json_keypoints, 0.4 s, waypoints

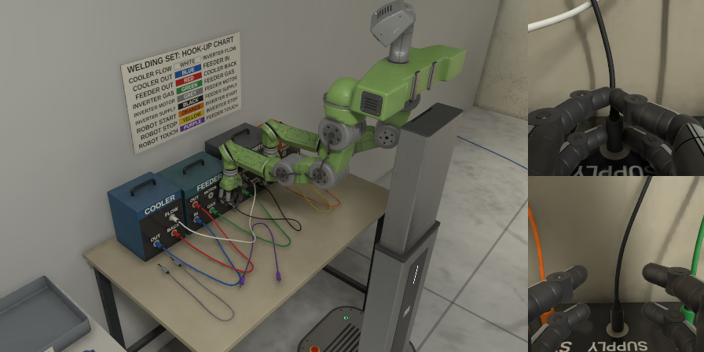R 534 12 106, 2 0 -100, -2 100 0, 43, tips 19 -30 146, 18 30 147, -18 30 146, -18 -31 147. L 578 204 65, 1 0 -100, 2 100 0, 0, tips 19 0 145, 18 -9 148, -18 -13 147, -18 12 146. Base. Camera -609 1321 1227, 57 -63 -53, -74 -67 1
{"right": {"points": [531.4, 12.3, 225.6, 534.3, -19.2, 105.6, 533.3, 44.1, 105.6], "thumb": [18.5, -29.8, 146.4], "index": [18.4, 29.5, 146.5], "middle": [-18.4, 30.0, 146.4], "ring": [-18.4, -31.5, 146.5]}, "left": {"points": [576.6, 204.3, 185.2, 577.8, 214.2, 65.2, 577.4, 194.2, 65.2], "thumb": [18.6, 0.3, 145.1], "index": [18.4, -9.0, 147.9], "middle": [-18.4, -13.0, 146.6], "ring": [-18.4, 12.0, 145.9]}, "base": [0.0, 0.0, 0.000]}

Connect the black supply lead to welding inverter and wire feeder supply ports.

{"right": {"points": [526.2, 12.9, 228.7, 526.9, -18.7, 108.6, 526.2, 45.2, 108.8], "thumb": [18.7, -30.2, 146.4], "index": [18.4, 30.1, 146.9], "middle": [-18.4, 30.1, 146.3], "ring": [-18.4, -29.6, 146.2]}, "left": {"points": [583.7, 204.4, 186.8, 585.5, 214.2, 66.8, 585.2, 194.1, 66.8], "thumb": [18.2, -25.6, 127.2], "index": [18.4, 32.6, 117.1], "middle": [-18.4, 27.3, 119.9], "ring": [-18.4, -26.1, 120.5]}, "base": [-0.1, 0.0, 0.000]}
